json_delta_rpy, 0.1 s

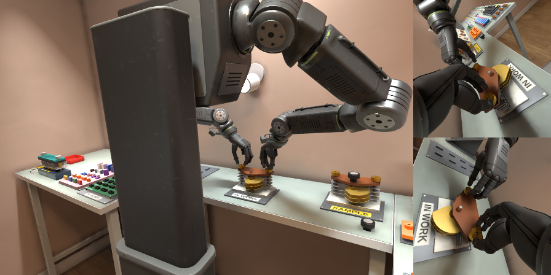R 408 -72 110, 0 0 -100, 68 73 1, 22, tips 11 22 103, 21 57 105, 5 55 105, -9 35 48, -18 35 43. L 416 39 113, 0 -1 -100, 6 100 -1, 22, tips 14 -22 105, 20 -56 105, 5 -57 105, -8 -34 54, -18 -33 49. Base. Camera -468 -364 425, 83 53 -20, 52 -85 -8

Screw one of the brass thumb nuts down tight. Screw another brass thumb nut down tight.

{"right": {"position": {"x": -0.6, "y": 0.2, "z": 0.3}, "grip": 0.48, "ring": {"ring_x": 0.0, "ring_y": 1.0, "ring_z": 3.2}, "little": {"little_x": -0.1, "little_y": -1.0, "little_z": 3.1}}, "left": {"position": {"x": -0.2, "y": 1.2, "z": -0.9}, "grip": 0.44, "thumb": {"thumb_x": 1.4, "thumb_y": 1.6, "thumb_z": 0.4}, "index": {"index_x": 0.3, "index_y": -3.3, "index_z": -0.3}, "middle": {"middle_x": 0.0, "middle_y": -3.5, "middle_z": 0.6}}}
